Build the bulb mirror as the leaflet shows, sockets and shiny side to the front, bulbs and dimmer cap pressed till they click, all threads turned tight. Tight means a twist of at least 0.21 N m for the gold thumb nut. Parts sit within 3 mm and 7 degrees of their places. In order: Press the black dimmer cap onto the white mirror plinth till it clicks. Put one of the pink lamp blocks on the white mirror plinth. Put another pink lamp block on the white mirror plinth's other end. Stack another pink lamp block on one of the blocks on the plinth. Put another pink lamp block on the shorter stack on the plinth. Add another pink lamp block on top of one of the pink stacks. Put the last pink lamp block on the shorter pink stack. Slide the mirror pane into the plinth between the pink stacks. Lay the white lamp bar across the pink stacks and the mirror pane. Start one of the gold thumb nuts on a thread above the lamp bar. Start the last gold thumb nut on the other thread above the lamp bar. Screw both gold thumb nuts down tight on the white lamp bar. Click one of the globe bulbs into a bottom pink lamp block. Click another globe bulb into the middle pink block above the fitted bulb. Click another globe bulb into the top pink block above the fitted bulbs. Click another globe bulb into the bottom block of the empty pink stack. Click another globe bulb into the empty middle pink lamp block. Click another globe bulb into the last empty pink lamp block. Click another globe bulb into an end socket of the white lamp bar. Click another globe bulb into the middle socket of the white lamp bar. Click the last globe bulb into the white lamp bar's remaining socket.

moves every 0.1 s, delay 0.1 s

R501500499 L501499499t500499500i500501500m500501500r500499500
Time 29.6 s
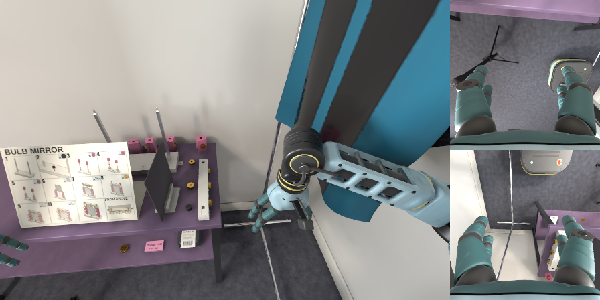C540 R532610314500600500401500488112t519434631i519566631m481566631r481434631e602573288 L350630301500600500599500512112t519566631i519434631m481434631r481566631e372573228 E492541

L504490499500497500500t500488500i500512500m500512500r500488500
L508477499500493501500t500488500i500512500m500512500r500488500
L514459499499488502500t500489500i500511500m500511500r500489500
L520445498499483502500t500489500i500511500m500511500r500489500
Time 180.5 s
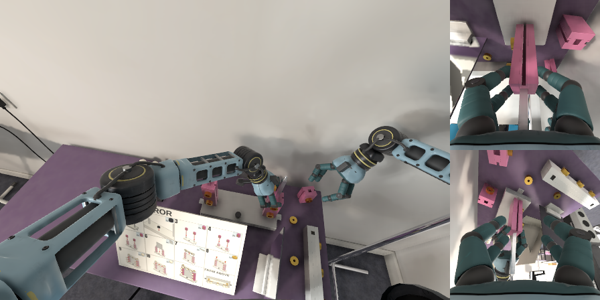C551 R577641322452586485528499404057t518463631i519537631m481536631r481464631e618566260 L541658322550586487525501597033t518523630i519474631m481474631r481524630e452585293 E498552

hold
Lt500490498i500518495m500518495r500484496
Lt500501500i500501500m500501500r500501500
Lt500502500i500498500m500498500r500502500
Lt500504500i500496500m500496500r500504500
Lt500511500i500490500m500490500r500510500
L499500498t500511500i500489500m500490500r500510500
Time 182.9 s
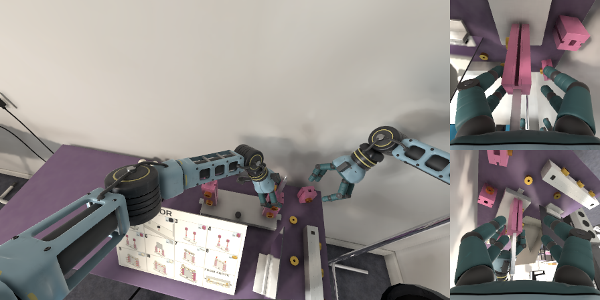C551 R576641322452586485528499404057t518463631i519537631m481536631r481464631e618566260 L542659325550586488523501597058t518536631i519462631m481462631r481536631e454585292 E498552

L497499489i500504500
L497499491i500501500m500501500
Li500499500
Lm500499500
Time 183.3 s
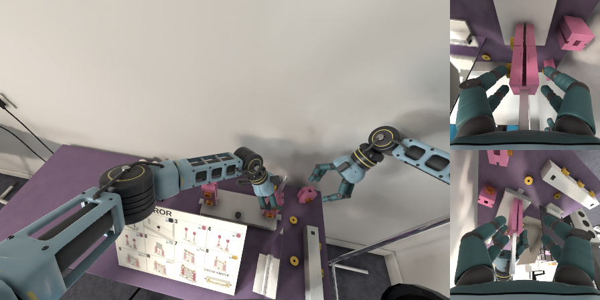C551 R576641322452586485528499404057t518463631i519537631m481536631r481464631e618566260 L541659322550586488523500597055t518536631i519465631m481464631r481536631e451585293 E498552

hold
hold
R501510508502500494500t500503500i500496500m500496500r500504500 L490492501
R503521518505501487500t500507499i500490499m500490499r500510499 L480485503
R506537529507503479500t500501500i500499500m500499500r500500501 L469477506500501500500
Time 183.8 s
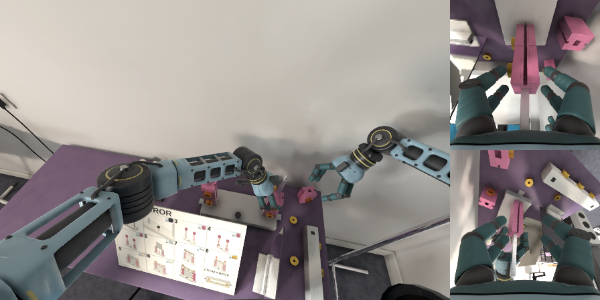C551 R577643323454588486528499404054t518465631i519535631m481535631r481465631e617566261 L539657322550586488523500597056t518536631i519464631m481464631r481536631e449585293 E498552

R508546534507506473500t500498500m500503500r500497500 L466473507500502500500
R511551533507509471500 L468468507
R513549527507511473500i500503500 L473463506500501499500
R513541518507511478500m500501500 L481457503
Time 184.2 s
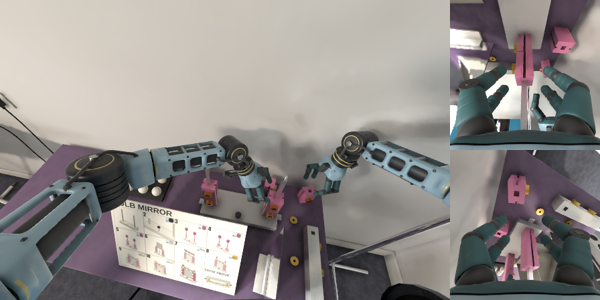C551 R581659334481598494521498402053t518465631i519534631m481535631r481465631e612573269 L529648325550586488524500597056t518536631i519464631m481463631r481536631e438581296 E498552

R511530512506509483500 L489452502500500499500
R507518506504506489500 L493449501500500499500
L494449500500500499500
R501502499501501498500 L494449501500499499500
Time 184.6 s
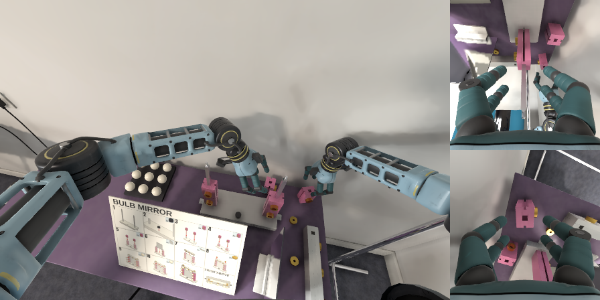C551 R585669339499600500511500401055t518464631i519535631m481535631r481464631e606578274 L525632326551585488524499597056t518536631i519464631m481463631r481536631e429574299 E498552

L494452501500499499500
L495458500
R499499499 L496467500500500499500
L498480499
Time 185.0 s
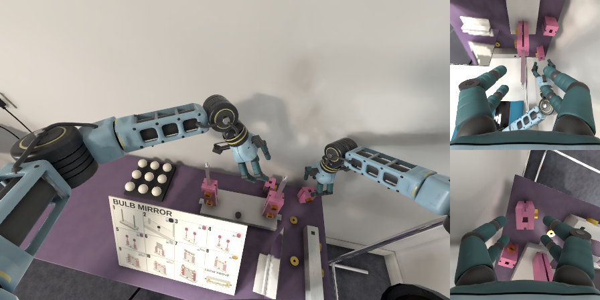C551 R586669339500600500510500401055t518464631i519535631m481535631r481464631e606578274 L524616327552585489522499597056t518536631i519464631m481463631r481536631e425567301 E498552

hold
hold
hold
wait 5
R499509498
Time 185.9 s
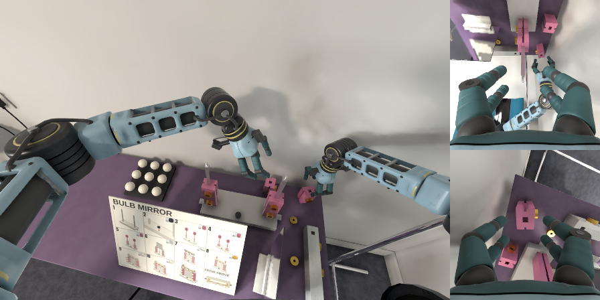C551 R586669339500600500510500401055t518464631i519535631m481535631r481464631e606578274 L523612327552585489523499597056t518536631i519464631m481463631r481536631e425565301 E498552

R499518498
R499525498
R499526498
R499525499500500500500
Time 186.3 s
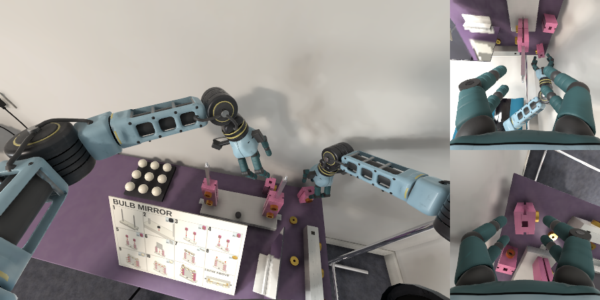C551 R586676339500600500510500401055t518464631i519536631m481535631r481464631e604581275 L523612327552585489523499597056t518536631i519464631m481463631r481536631e425565301 E498552

R499522498
R499514499
hold
hold
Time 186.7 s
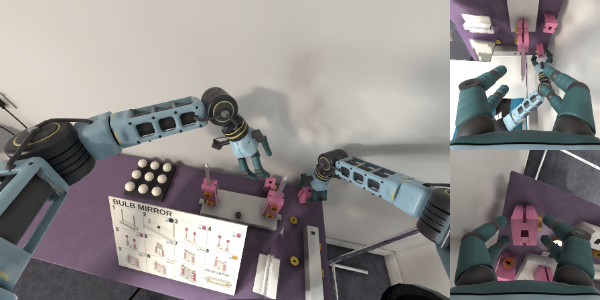C551 R586683339500600500510500401055t518464631i519536631m481535631r481464631e600585276 L523612327552585489523499597056t518536631i519464631m481463631r481536631e425565301 E498552

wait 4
R498498499
hold
hold
hold
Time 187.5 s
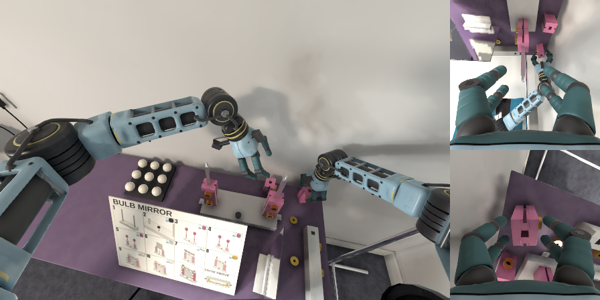C551 R585683339500600500510500401055t518464631i519536631m481535631r481464631e600585276 L523612327552585489523499597056t518536631i519464631m481463631r481536631e425565301 E498552

Rt500505500i500495500m500495500r500505500
hold
Rt500505500i500495500m500495500r500505500
Rt500505500i500495500m500495500r500505500
Rt500505500i500495500m500495500r500505500
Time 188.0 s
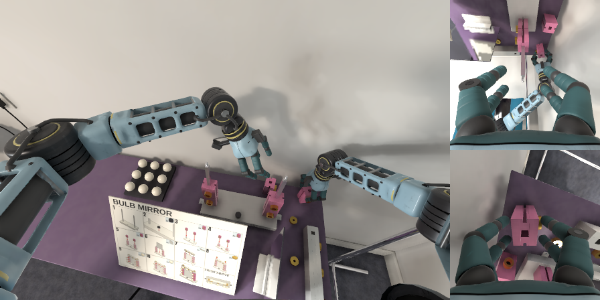C551 R585683339500600500510500401046t518469631i519531631m481531631r481468631e600585276 L523612327552585489523499597056t518536631i519464631m481463631r481536631e425565301 E498552

Rt500505500i500495500m500495500r500505500
Rt500505500i500495500m500495500r500505500
Rt500501500i500500501m500495500r500505500
Rt500508498i500488497m500489497r500511497
Rt500516495i500476492m500477492r500523492
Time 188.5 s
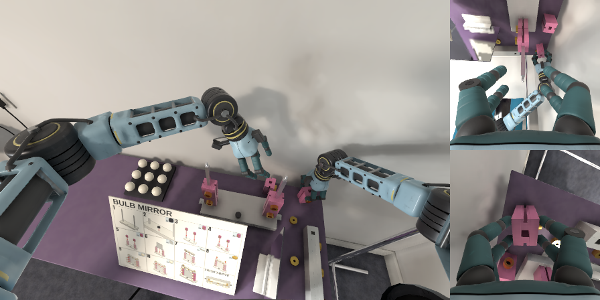C551 R585683339500600500510500401038t518474631i519528631m481527631r481473631e600585276 L523612327552585489523499597056t518536631i519464631m481463631r481536631e425565301 E498552

Rt500522491i500466485m500467485r500532486
Rt500521492i500468486m500468486
Ri500468486
Rr500530487
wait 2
R500485499 L498486502502498494500
R499470499 L498472505504496487500
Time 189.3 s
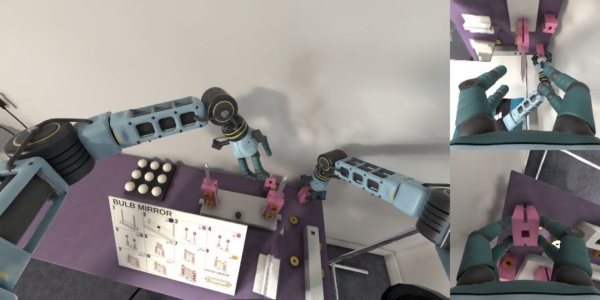C551 R585683339500600500510500401034t518476630i519526631m481525631r481475630e600585276 L523612327552585489523499597056t518536631i519464631m481463631r481536631e425565301 E498552

R499454498 L498455508507494478500
R497448496500501500500 L498444510509493472500
R492449487499503499500 L498436512510492469500
R486454478498505499500 L498433513510491467500e471507486
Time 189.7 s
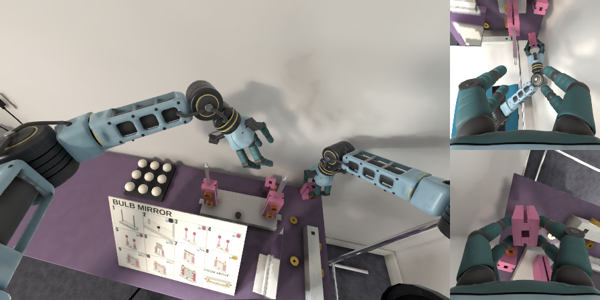C551 R585671338500600500510500400034t518476630i519526631m481525631r481475630e606579274 L524599330569572498515488598056t518536631i519464631m481463631r481536631e416566299 E498552

R481461468496507498500 L498433514510491467500
R477465463496508498500 L497433513510490466500
R473463462496508498500 L493434511511490467500
R471457465497507499500 L487434509512490467500
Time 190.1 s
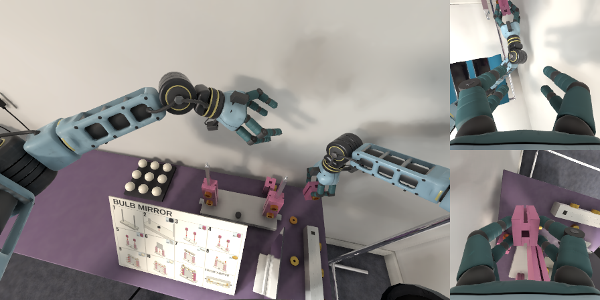C551 R580656330502600497503497400034t518476630i519526631m481525631r481475630e613572268 L524576335591541513498475597056t518536631i519464631m481463631r481536631e407568294 E498552

R469447471498505499500 L479434507513491467500
R468439476498504500500 L472434504514491467500
R466435480499503500500 L465436501515490469500
R467433482 L459439499515489471500
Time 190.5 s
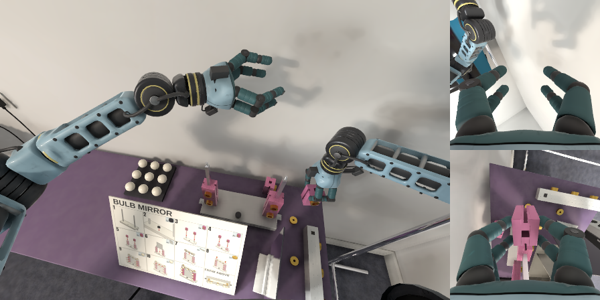C551 R570639319503600496496496400034t518476630i519526631m481525631r481475630e616567265 L519552339597501526476466591056t518536631i519464631m481463631r481536631e401574289 E498552

R466433482500502500500e497488512 L453442495515489473500
R465434483500502501500e494488517 L449445493515489474500
R460437484500503501500 L447447492514488475500
R454441486500503501500 L445449492514488476500
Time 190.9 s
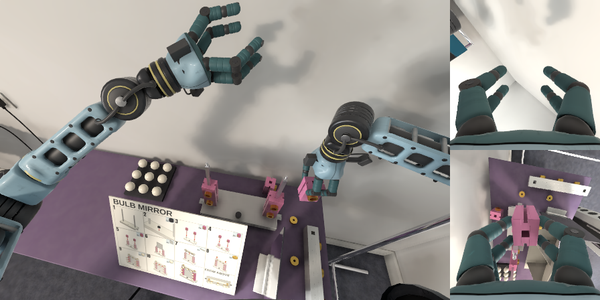C551 R558616314503600496493496400034t518476630i519526631m481525631r481475630e616562268 L504531339587466535454463580056t518536631i519464631m481463631r481536631e398583281 E498552

R445449490500503501500e469495546 L445449492514487476500
R437458495500503501500e462484552 L445450492513487477500
R431471500500504501500e452479554 L447452492512487478500
R427482504501504500500e447475551 L451456493511488479500
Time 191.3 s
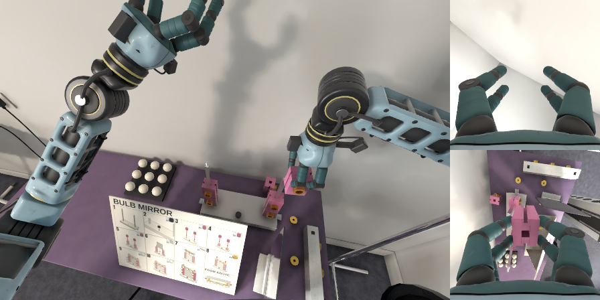C551 R541598311502600497489497401034t518476630i519526631m481525631r481475630e608560282 L485513337569439539433467567056t518536631i519464631m481463631r481536631e405596275 E498552

R425493507501504501500e441482545 L460463494509490483500
R425501509502504501500e435489539 L471472495507492487500
R425506511501504501500 L483483496504495492500
R425508512502504502500
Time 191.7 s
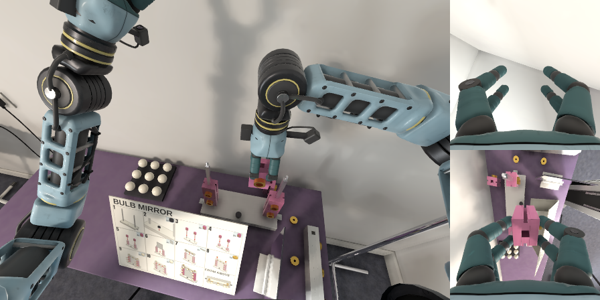C551 R516594314502600497484498401034t518476630i519526631m481525631r481475630e588553298 L470499335550422538420475554056t518536631i519464631m481463631r481536631e413600275 E498552

R428508511502504502500 L498497497
R434507510502504502500
R447506508
R461505506
